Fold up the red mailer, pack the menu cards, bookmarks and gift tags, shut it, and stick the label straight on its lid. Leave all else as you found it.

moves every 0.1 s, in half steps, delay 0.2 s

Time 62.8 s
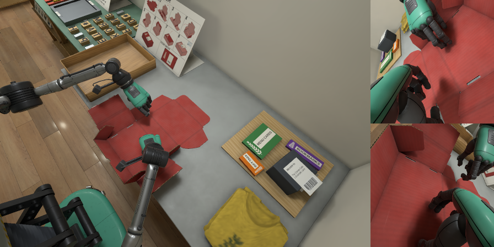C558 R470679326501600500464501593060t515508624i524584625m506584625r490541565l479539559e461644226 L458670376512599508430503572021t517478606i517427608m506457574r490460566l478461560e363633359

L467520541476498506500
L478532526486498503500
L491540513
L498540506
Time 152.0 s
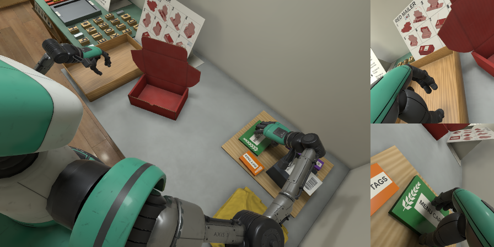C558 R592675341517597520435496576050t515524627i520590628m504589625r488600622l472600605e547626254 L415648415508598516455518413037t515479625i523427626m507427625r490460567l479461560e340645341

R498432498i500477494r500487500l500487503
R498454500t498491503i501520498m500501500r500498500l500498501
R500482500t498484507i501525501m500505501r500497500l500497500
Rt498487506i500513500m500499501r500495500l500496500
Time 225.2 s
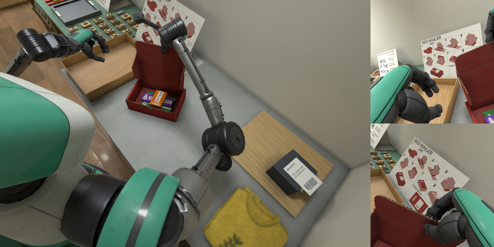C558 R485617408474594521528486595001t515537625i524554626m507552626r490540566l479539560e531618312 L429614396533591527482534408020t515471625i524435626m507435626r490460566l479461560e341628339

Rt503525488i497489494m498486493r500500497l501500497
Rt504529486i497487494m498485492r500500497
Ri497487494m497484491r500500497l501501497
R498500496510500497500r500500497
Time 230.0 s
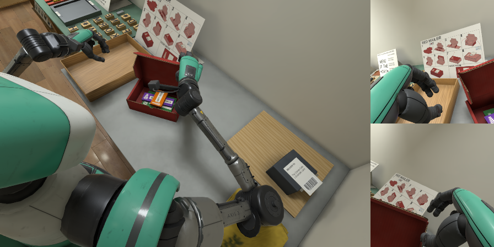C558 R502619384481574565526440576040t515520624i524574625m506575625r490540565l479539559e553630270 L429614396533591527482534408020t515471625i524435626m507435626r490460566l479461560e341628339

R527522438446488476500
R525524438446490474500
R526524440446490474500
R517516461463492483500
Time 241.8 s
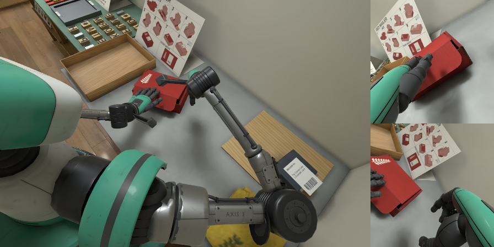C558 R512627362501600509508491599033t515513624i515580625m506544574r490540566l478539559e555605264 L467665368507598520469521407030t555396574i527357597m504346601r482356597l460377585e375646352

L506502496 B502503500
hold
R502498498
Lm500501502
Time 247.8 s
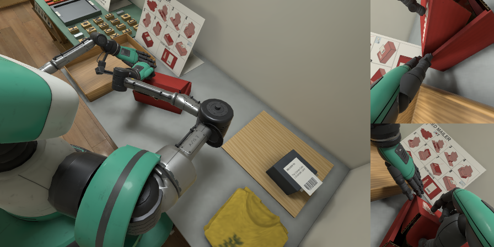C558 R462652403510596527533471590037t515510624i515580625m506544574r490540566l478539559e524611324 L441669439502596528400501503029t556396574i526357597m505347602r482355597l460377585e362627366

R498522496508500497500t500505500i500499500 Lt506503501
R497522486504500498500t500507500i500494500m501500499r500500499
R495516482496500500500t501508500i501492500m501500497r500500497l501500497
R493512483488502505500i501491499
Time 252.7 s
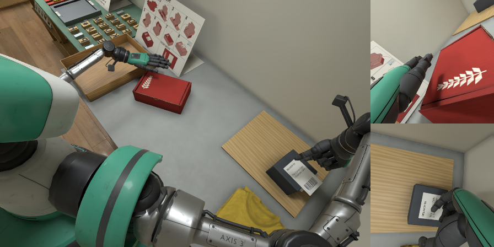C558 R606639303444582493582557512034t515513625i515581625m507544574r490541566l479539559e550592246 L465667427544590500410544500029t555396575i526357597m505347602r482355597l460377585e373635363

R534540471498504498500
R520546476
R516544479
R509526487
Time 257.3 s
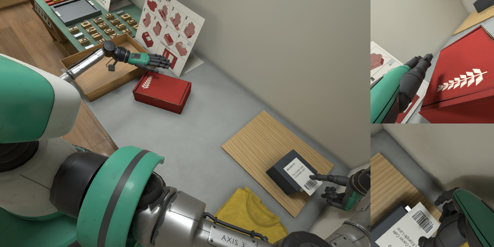C558 R618655289458582539560557444041t516513625i513593624m507544574r490541566l479539559e548590241 L465667427544590500410544500029t555396575i526357597m505347602r482355597l460377585e374635363

R500496498i500498500
R500498500500506502500
hold
hold
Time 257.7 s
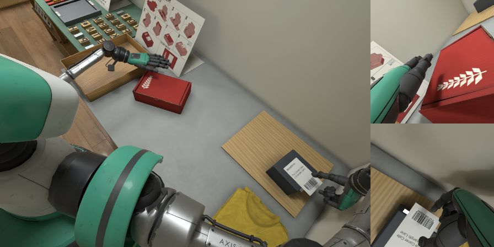C558 R617653289467582547547557433034t516513625i515580625m507544574r490541566l479539559e548590239 L465667427544590500410544500029t555396575i526357597m505347602r482355597l460377585e374635363

R500510500500498500500
R502518500
R504522500
R504522502500500498500
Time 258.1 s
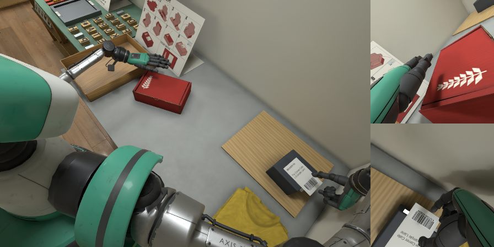C558 R617654289467582547546558433034t516513625i515580625m507544574r490541566l479539559e548590239 L465667427544590500410544500029t555396575i526357597m505347602r482355597l460377585e374635363

R500518500
R500516500
R500514500
R500514500
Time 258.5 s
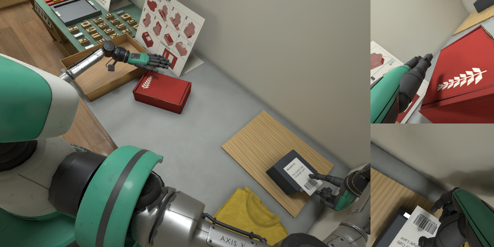C558 R618658289468582547547557433034t516513625i515580625m507544574r490541566l479539559e548590240 L465667427544590500410544500029t555396575i526357597m505347602r482355597l460377585e374635363

R500508500
hold
hold
hold
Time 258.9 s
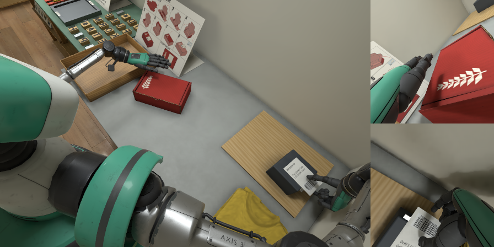C558 R618661289468582547547557433034t516513625i515580625m507544574r490541566l479539559e548591241 L465667427544590500410544500029t555396575i526357597m505347602r482355597l460377585e374635363

hold
Rt499504500i500495500
hold
Rt500504500i500495500
Rt500504500i500495500
Rt500504500i500495500
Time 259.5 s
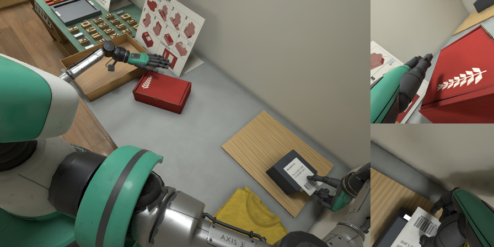C558 R618661289468582547547557433028t515517625i515575625m507544574r490541566l479539559e548591241 L465667427544590500410544500029t555396575i526357597m505347602r482355597l460377585e374635363

Rt500505500i500495500
Rt500505500i500495500
Rt500505500i500495500
Rt500505500i500495500
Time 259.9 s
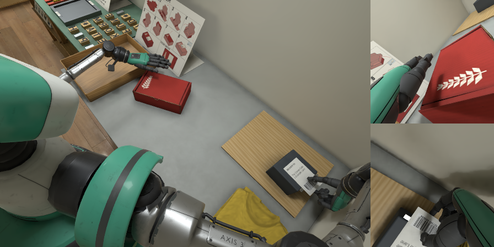C558 R618661289468582547547557433019t515522625i515569625m507544574r490541566l479539559e548591241 L465667427544590500410544500029t555396575i526357597m505347602r482355597l460377585e374635363

Rt500506500i500495500
Rt500506500i500494500
Rt500506500i501494500
Rt500506500i501494500
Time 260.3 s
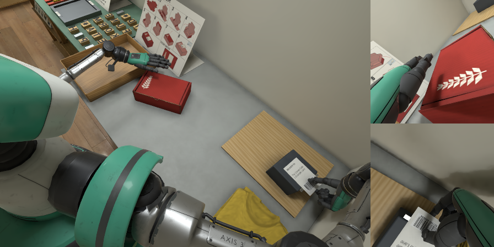C558 R618661289468582547547557433009t515529625i515563626m507544574r490541566l479539559e548591241 L465667427544590500410544500029t555396575i526357597m505347602r482355597l460377585e374635363

Rt500506500i501494500
Rt500501500i501494500
Rt500504499i500497499
Rt501509497i501494497m500500498r500500499l500500499
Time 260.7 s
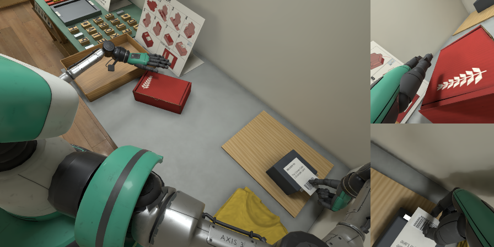C558 R618661289468582547547557433003t515533625i516558626m507544574r490541566l479539559e548591241 L465667427544590500410544500029t555396575i526357597m505347602r482355597l460377585e374635363

Rt501512496i501493497m500500497r500500497l500500497
Ri501495498m500500497l501500497
Rm500500497r500500497
Rm500500497r500500497l501501498
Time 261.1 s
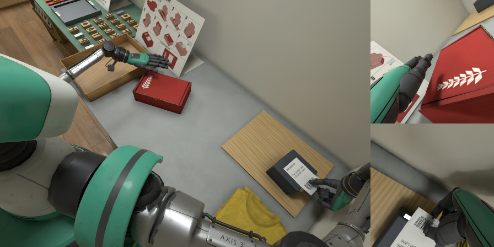C558 R618660289468582547547557433000t515535624i517554624m507544572r490541564l479539557e548591241 L465667427544590500410544500029t555396575i526357597m505347602r482355597l460377585e374635363

Rt500508498m500500497l500500498
Rm500500497r500500497l500500498
R500496498m500500497l500500498
R500482500t501509497m500500497r500501497l500501498
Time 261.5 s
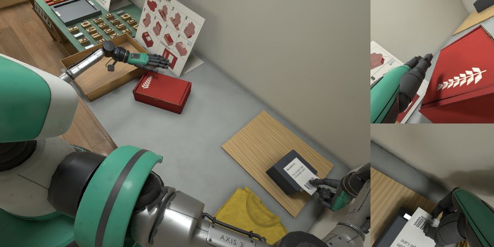C558 R618660289468582547547557433000t515535624i517553624m507544567r491540560l479539554e548591241 L465667427544590500410544500029t555396575i526357597m505347602r482355597l460377585e374635363

R500464500t501510497m500500497l500501498
R500446500t501507498r499501498
R498432500500498500500i500497499m500501498l500501499
R496424502t500503499i500496499r499501499
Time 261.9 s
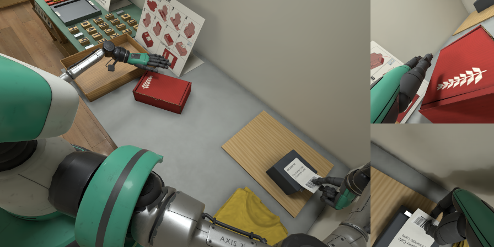C558 R618655290468582547547557433000t516540623i517552624m507544564r491541557l479541552e548590240 L465667427544590500410544500029t555396575i526357597m505347602r482355597l460377585e374635363

R491424513l500501499
R480426528t501504499r500502499
R465436547
R453450564i501496499
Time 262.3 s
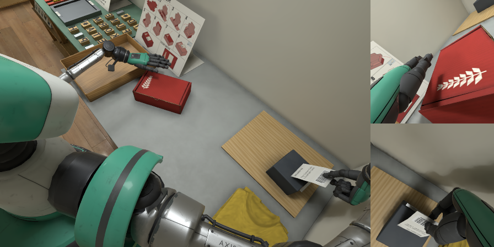C558 R616637293467582547547557433000t516540623i517552624m507545563r490543556l478542551e548588240 L465667427544590500410544500029t555396575i526357597m505347602r482355597l460377585e374635363

R458468557
R480486528t501505498i501495498
hold
hold
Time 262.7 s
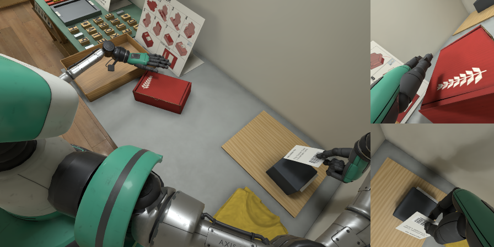C558 R608630303468582547547557433000t516540623i517552624m507545563r490543556l478542551e548589241 L465667428544590500410544500029t555396575i526357597m505347602r482355597l460377585e374635363

hold
R481500517500474500500
R461500535498450498500
R453502542498440498500
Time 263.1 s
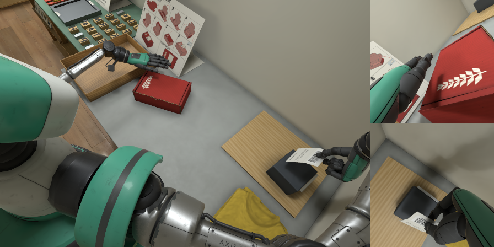C558 R608630303466582547549558434000t516540623i517552624m507545563r490543556l478542551e548589241 L465667427544590500410544500029t555396575i526357597m505347602r482355597l460377585e374635363

R455502542500440500500
R455500542500440500500
R453500540500440500500
R453502540500442500500
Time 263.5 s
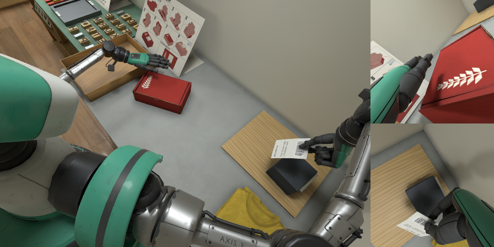C558 R598630312450582526573557461000t516540623i517552624m507545563r490543556l478542551e549589243 L465667427544590500410544500029t555396575i526357597m505347602r482355597l460377585e374635363

R451502542500442500500
R451500542500440498500
R453502540500440498500
R451502540500442500500
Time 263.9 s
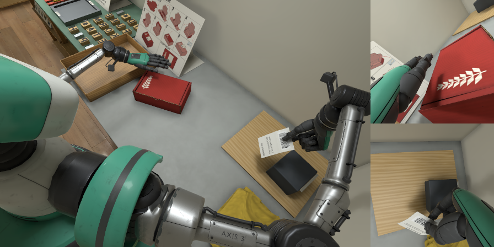C558 R587630320443582501582557496000t516540623i517552624m507545563r490543556l478542551e551591247 L465667427544590500410544500029t555396575i526357597m505347602r482355597l460377585e374635363

R449500540502442500500
R449500540502442500500
R449502540500442500500
R449502540500440500500
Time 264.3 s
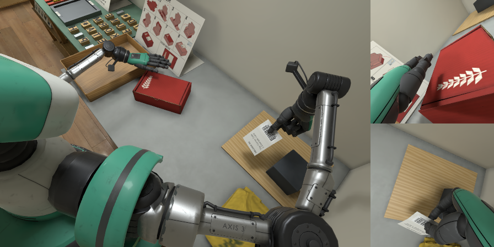C558 R575631330451583474574556537000t516540623i517552624m507545563r490543556l478542551e552595254 L465667427544590500410544500029t555396575i526357597m505347602r482355597l460377585e374635363

R449500540500440500500
R449500540502442500500e505506538
R449502540502442498500e503504536
R447500538502442498500e501510540
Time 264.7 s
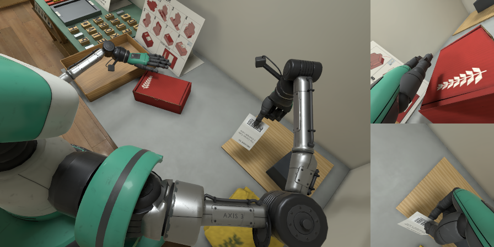C558 R564631338467583454550556566000t516540623i517552624m507545563r490543556l478542551e553597263 L465667427544590500410544500029t555396575i526357597m505347602r482355597l460377585e373635363

R447502536500442500500
R447502536500442500500
R447502536502442500500
R447500536502440500500
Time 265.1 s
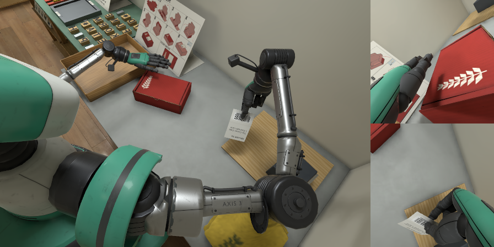C558 R555632345488583445522556580000t516540623i517552624m507545563r490543556l478542551e553599269 L465667427544590500410544500029t555396575i526357597m505347602r482355597l460377585e373635363

R447500536502440500500
R446502534502442500500
R446502534502442500500
R448502534502442500500
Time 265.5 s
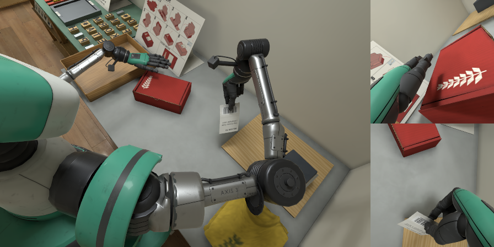C558 R543632354516583447480555581000t516540623i517552624m507545563r490543556l478542551e552602282 L465667427544590500410544500029t555396575i526357597m505347602r482355597l460377585e373635363

R448502532500442500500
R448502532500440500500e485500543
R448500532502440500500
R448500532502442500500
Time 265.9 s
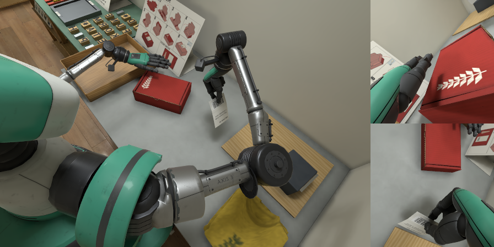C558 R532633362538583460446555564000t516540623i517552624m507545563r490543556l478542551e549604292 L465667427544590500410544500029t555396575i526357597m505347602r482355597l460377585e373635363

R450504530502442500500t502506499
R450502532502442502500
R450500532502442502500
R450500530502440500500
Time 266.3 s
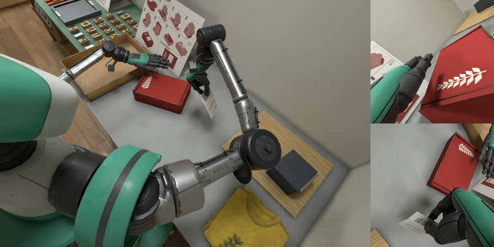C558 R521633370552584481424555535000t516540624i517552624m507545563r490543556l478542551e545605301 L465667427544590500410544500029t555396575i526357597m505347602r482355597l460377585e374635363

R450500530502440500500e481486536
R452502532502442502500e482478533
R454500532502442502500e480488532
R454502530500440500500e475494536
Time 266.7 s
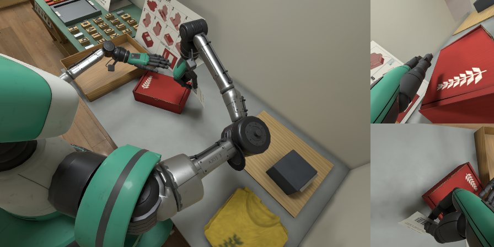C558 R511633378554584506416555499000t516541624i517552624m507545563r490543556l478542551e541603308 L465667427544590500410544500029t555396575i526357597m505347602r482355597l460377585e374635363

R454502530500440500500
R454500532502440502500
R454500532502440502500
R454502534502442502500
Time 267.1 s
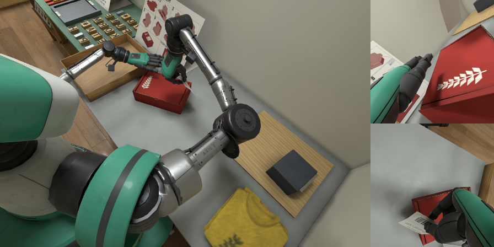C558 R500634386546584530425554462000t516541624i517552624m507545563r490543556l478542551e535602316 L465667427544590500410544500029t555396575i526357597m505347602r482355597l460377585e373635363

R454502534502442502500
R456502533502440502500e470490528
R458506531502442500500e474478524
R470520526502460500500e479482520
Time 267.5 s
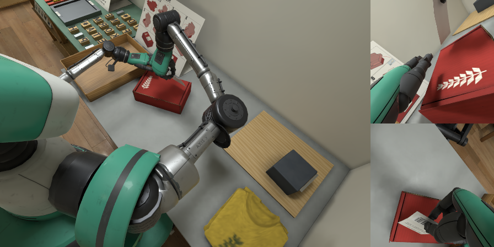C558 R490634394527584547449554433000t516541624i517552624m507545563r490543556l478542551e528601323 L465667427544590500410544500029t555396575i526357597m505347602r482355597l460377585e373635363

R485534519500478500500
R497526508500490502500
R500510502
hold
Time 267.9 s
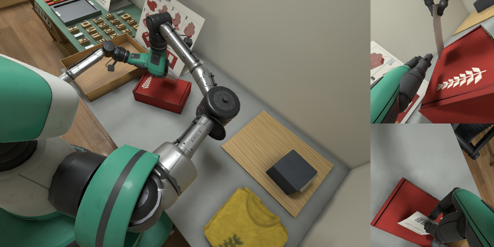C558 R485640399517584551464554424000t516541624i517552624m507545563r490543556l478542551e525600326 L465667427544590500410544500029t555396575i526357597m505347602r482355597l460377585e373635363

hold
hold
hold
R500506496510500495500 L500500502
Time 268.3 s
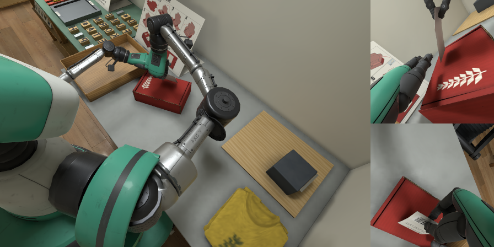C558 R485640399517584552464554424000t516541624i517552624m507545563r490543556l478542551e525600326 L465667427544590500410544500029t555396575i526357597m505347602r482355597l460377585e373635363

R500514494521498492500 L500498504
R501516492525498492500 L502498502
R501516492524498494500 L506500498
R500518494516498497500 L535504487
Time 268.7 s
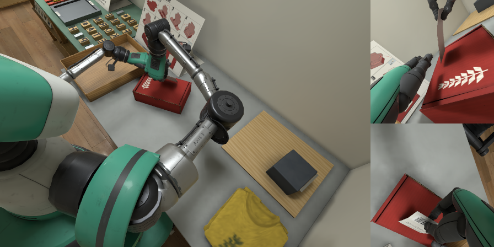C558 R485642399520576562467565431000t516541624i517552624m507545563r490543556l478542551e529602322 L465667428544590500410544500029t555396575i526357597m505347602r482355597l460377585e374635363

R498522496508498497500 L566508477
R497524490 L582510472
R495524484 L582510470
R495524480 L568514473
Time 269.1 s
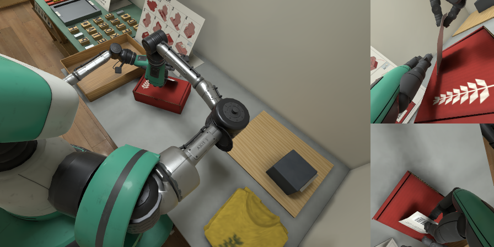C558 R485646397520570568470571436000t516541624i517552624m507545563r490543556l478542551e532604319 L477669424544590500410544500029t555396575i526357597m505347602r482355597l460377585e381635362

R495524480 L553518480
R495522486 L533524487
R495518490 L519526493
R497516492 L512528495
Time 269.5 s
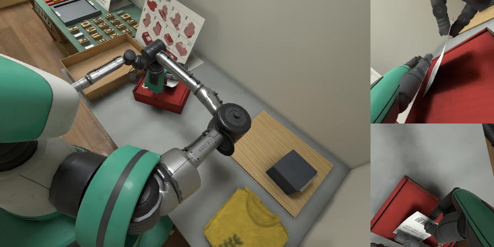C558 R484652394520570568470571436000t516541624i517552624m507545563r490543556l478542551e533607317 L489673419544590500410544500029t555396575i526357597m505347602r482355597l460377585e390635361

R497516492500502500500 L510526495
R497520492 L508516495
R497520492
R498514494 L500504500
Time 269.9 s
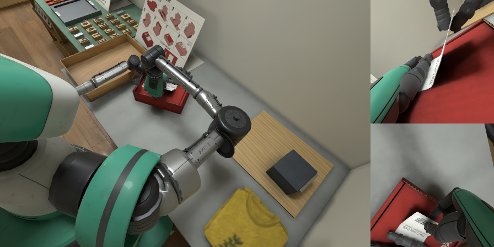C558 R483655392521570568469571436000t516541624i517552624m507545563r490543556l478542551e533608316 L491678419544590500410544500029t555396574i526357597m505347602r482355597l460377585e393636360

hold
hold
hold
L500506500
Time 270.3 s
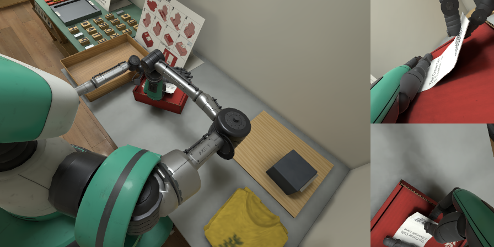C558 R483658391521570568469571436000t516541624i517552624m507545563r490543556l478542551e534610316 L491678418544590500410544500029t555396574i526357597m505347602r482355597l460377585e394636359

L500512500
L500514500
hold
hold
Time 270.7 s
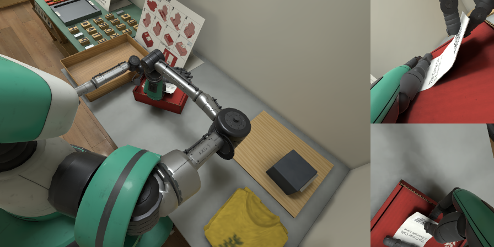C558 R483657391521570568469571436000t516541624i517552624m507545563r490543556l478542551e534610316 L491678418545590500410545500029t555396574i526357597m505347602r482355597l460377585e394636359

Rt501503499i500497499 L500514500
Rt499500500i500500501 L500518500
Rt500499500i500501500 Lt500501502i501500500
Rt500498500i500502500 L500520500
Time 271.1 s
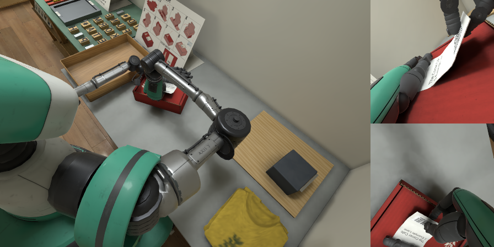C558 R483657391521570568469571436000t516540624i517552625m507545563r490543556l478542551e534610316 L491678418545589500411545500029t555395573i526356597m505347602r482355597l460377585e395636359

Rt501498500i500503500
Rt500497500i499504500 L500522500t501502502
Rt500493500i499509500m500499504r500498504l500499503
Rt499493500i498510500r500499503 Lt500502503
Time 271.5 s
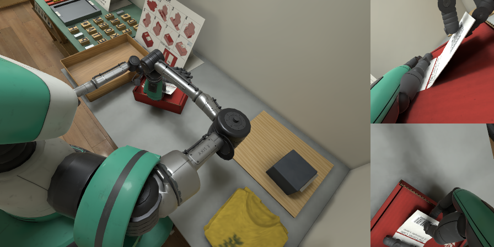C558 R483657391521570568469571436000t516538624i517555625m507545563r490543556l478542551e534610316 L491678418545589500411545499029t556396574i527356597m505347602r482355597l460377585e395636359

R500500502i498510500m500499508r500498506l501498506
Ri498508501m499500505r500499504l500499503 L498522498
R498498498m499501504r500500504l500500503 Li499500500
R498498494m500500502r500500502l500500502
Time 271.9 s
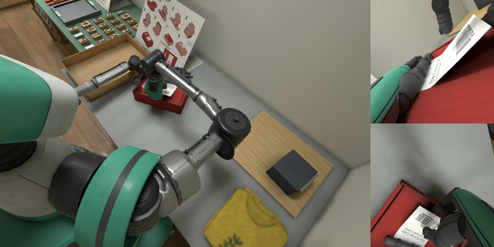C558 R483658391521570568469571436008t516531624i515565625m507544570r490541562l478540556e534610316 L491678419545589499411545499029t556396574i527356597m505347602r482355597l460377585e395635359

R497500492m500500502r500500502 Lt499501503
R495500490i499501500m500500502r500500502l501500501
R495498488i500498500m500500502r500500502l501500501
R497498482500500500500i501496500r500499501
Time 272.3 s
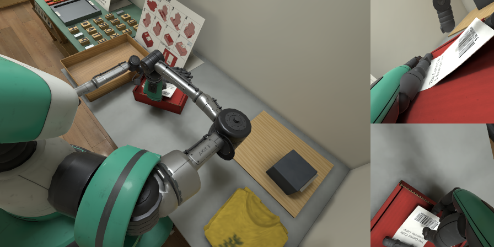C558 R482657390521570568469571436010t515531624i515568626m506544573r490541565l478540558e534610315 L491678418545589499411545500029t555396574i526356597m505347602r482355597l460377585e395636359

R502490472i501496500r500499501l500499501 Lt501502503i501500500
R511476459i500497500 L498524502
R525464454496506502500e530478468 Lt501502503
R539462453492518505500 Lt502503503
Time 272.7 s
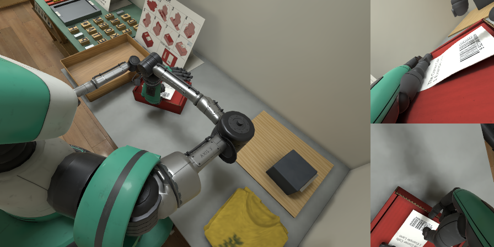C558 R482655384521570569469571437009t515530624i515564626m506544574r490540566l479539559e536610313 L491678418545589499411545500029t555396574i526356597m505347602r482355597l460377585e395636359

R547468460488528507500
R552476470486536507500 Lt501503503
R554480476485542509500 Lt501502503
R552480476485544509500 L498524498
